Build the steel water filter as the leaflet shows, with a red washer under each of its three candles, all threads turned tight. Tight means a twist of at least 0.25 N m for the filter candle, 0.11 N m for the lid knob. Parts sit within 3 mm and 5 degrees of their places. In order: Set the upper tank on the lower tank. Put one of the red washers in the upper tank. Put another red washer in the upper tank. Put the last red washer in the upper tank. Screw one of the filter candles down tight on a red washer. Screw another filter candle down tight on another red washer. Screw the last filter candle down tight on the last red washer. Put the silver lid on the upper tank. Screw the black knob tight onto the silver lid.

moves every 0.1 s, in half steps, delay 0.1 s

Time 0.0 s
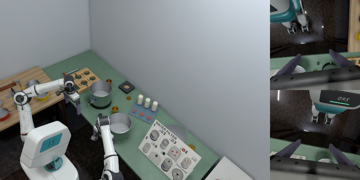C545 R487814425500600500428500569128e504761354 L426811497500600500428500569128e357765475

hold
R500496500 L500496500
R500486500e500486500 L500486500e500486500
R500474500e500472500 L500474500e500472500
R500462500e500462500 L500464500e500462500
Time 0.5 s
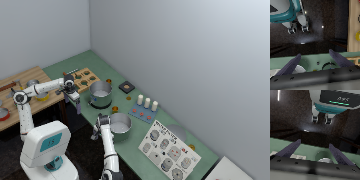C545 R487811426500600500428500569128e504760354 L426809497500600500428500569128e357764475

R500454500e498460501 L500454500e502458499
R500450500e498458501 L500450500e503456498
R500452500e498458501 L500452500e502458499
R500458500e500458500 L500458500e500458500
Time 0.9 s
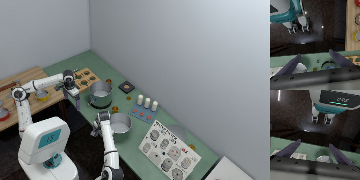C545 R487801425500600500428500569128e503752354 L426798497500600500428500569128e358755475

R500460500e500458500 L500460500e500458500
R500460500e500460500 L500460500e500460500
R500462500e500460500 L500462500e498462501
R500460500e500460500 L500460500e500460500
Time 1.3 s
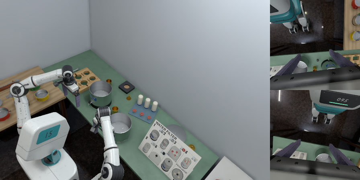C545 R487792425500600500428500569128e503742354 L426789497500600500428500569128e358746475

R500460500e500460500 L500460500e500460500
R500462500e500460500 L500462500e500460500
R500464500e500460500 L500464500e498460501
R500460500e500460500 L500460500e500460500
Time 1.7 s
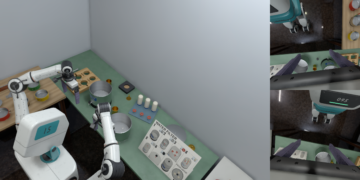C545 R487783425500600500428500569128e503734354 L426781497500600500428500569128e358738475

R500460500e500460500 L500458500e500460500
R500466500e502462499 L502466499e498462501
R500478500e503466498 L500478500e495468503
hold
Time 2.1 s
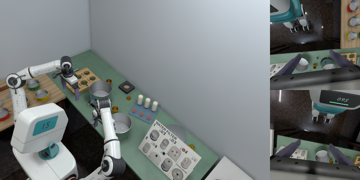C545 R487775425500600500428500569128e503725354 L426773496500600500428500569128e358729475

hold
hold
hold
hold
L483508499500498500500
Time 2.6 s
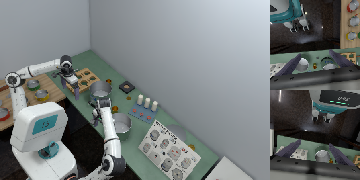C545 R487775425500600500428500569128e504723354 L426772497500600500428500569128e357727475

L462520501500494500500
L436538501500486500500
L416552503500478500500
L404560504500472500500
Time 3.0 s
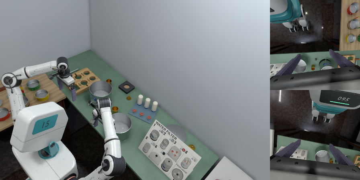C545 R487775425500600500428500569128e504723354 L418777497500600500424500565128e349730476

L401564503500470500500
L413560502498472501500
L429550501499478503500e438554490
L448536501499488503500e456528481
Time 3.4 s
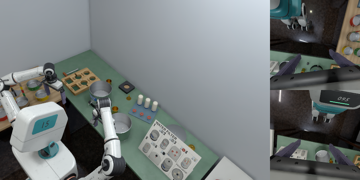C545 R486775425500600500428500569128e504723354 L398791497501600500412501547128e328746477

L466524499501494502500e472514483
L483514499e487506492
Le498498497
hold
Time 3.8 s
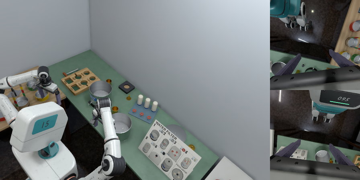C545 R487775425500600500428500569128e504723354 L390797497501600501409500542128e321751474

L500498500
hold
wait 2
L498498501
hold
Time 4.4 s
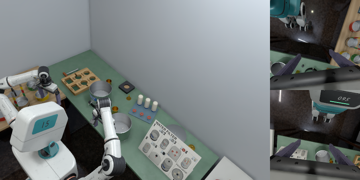C545 R487775425500600500428500569128e504723354 L390797497500600500409500542128e321750473

hold
hold
B501500503
B504500510
B509500521
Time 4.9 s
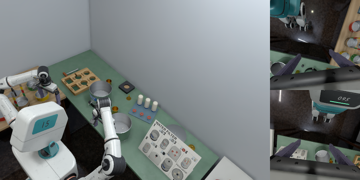C545 R486775426500600500427500568128e504723354 L389796497500600501409500541128e321750473

R499500503 B514500532
B518501543
L498502501 B522501552
B525501560
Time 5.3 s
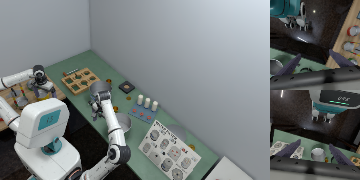C545 R485775439500600500420500560128e509722367 L380796500500600501405500531128e316750469

L498500501 B528502567
B530502572
R499500503 B531502575
B532502577
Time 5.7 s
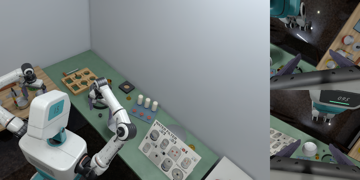C545 R478775464500600500409500542128e516722397 L362797501500600501401500511128e307751459

B532503578
R498500500 B531503577
B530502573
B528502568
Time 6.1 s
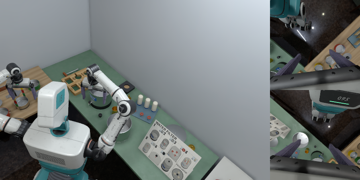C545 R463775490500600500402500520128e516722434 L343797498500600500401500487128e298751444

B526501562
B523501555
B519501546
R502500498 B515501537
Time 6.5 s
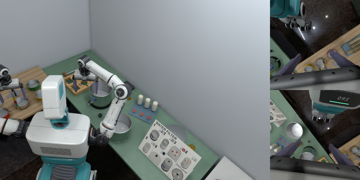C545 R448775506500600500400500502128e510722463 L328797493500600500405500469128e295751431

B511500526
L502500500 B506500515
B504500503
R502498499 L502498500 B511500489
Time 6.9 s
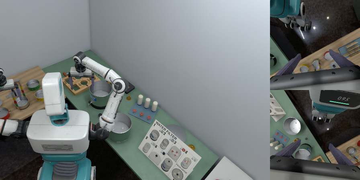C545 R442775512500600500400500495128e506723475 L323797491500600500407500463128e294751425

B524499476
L503502507498500500500 B538499464
B549498454
R502502502 B557497446
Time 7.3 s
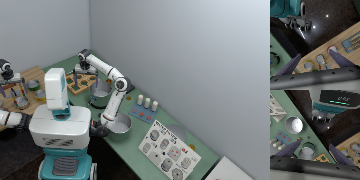C545 R450775522500600500400500503128e510722479 L330797511500600500404500471128e294750443

L502500502 B560497443
B558497445
B553497449
B545498457
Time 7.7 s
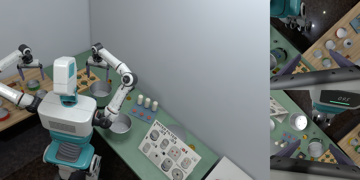C545 R468775542500600500402500520128e519723489 L347797552500600500401500487128e301750490

B534499467
B520500480
hold
R496498496 L495498494
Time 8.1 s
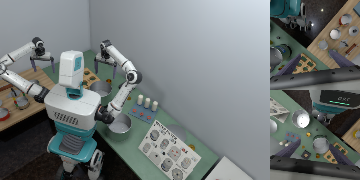C545 R478775551500600500404500529128e526723494 L359797571500600499400500496128e309750518

hold
hold
hold
hold
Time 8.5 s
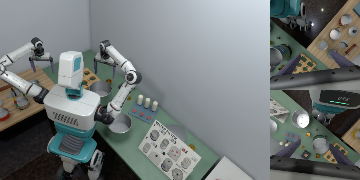C545 R478775550500600500404500528128e525723494 L358797570500600500400500496128e309750517

hold
E496501
E477509
E447521
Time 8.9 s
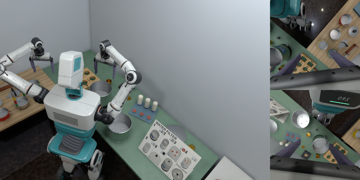C545 R478775550500600500404500528128e525723494 L358797570500600500400500496128e309750517

E413534
E387543
E376547
E383545
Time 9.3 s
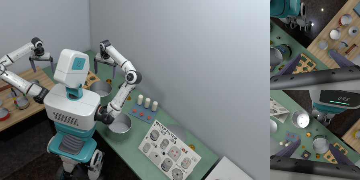C545 R478775550500600500404500528128e526723494 L358797570500600500400500496128e309750517

E406537
E440523
hold
hold
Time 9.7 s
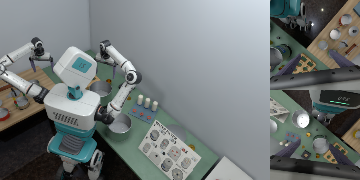C545 R478775550500600500404500528128e526723494 L358797570500600500400500496128e309750517

hold
hold
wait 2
R512512494500514500500
R527526485500530500500
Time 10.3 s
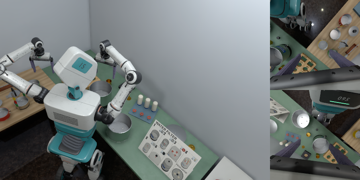C545 R478775550500600500404500528128e526723494 L358797570500600500400500496128e309750517

R544546476500550500500
R559564470500566500479e557522461
R568578465500576500500e574542464
R574584461500582500460e583560469
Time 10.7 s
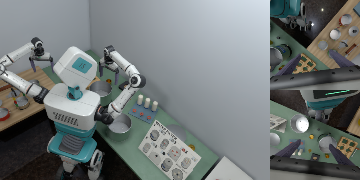C545 R486785545500600500420500560128e534725488 L358797570500600500400500496128e309750517

R574586461500584500460e580564463
R574586461500584500460e572568460
R571586462500584500465e568576459
R571588462498582499479e560580456
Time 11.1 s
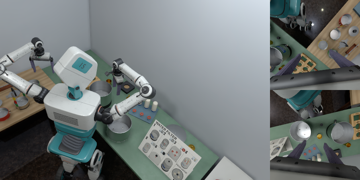C545 R503803537500600501470499595071e551739479 L358797570500600500400500496128e309750517

R571590462498580499500e553586452
R570590463498578499500e546590447
R564588467500574500500e536592447
R558586469500568500500e525588449
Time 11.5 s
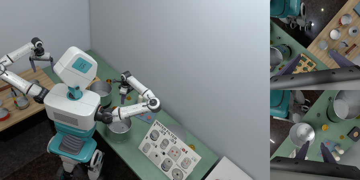C545 R518823529500600500530500595050e564758469 L358797570500600500400500496128e309750517

R545576475498554499500e517576460
R532566482498538499500
R517560491500520497500
R507558498501506498500
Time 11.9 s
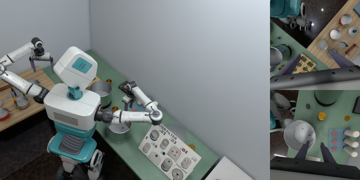C545 R528840523499600500566501575050e568775459 L358797570500600500400500496128e309750517

R502550501
R500538500
R500520500
hold
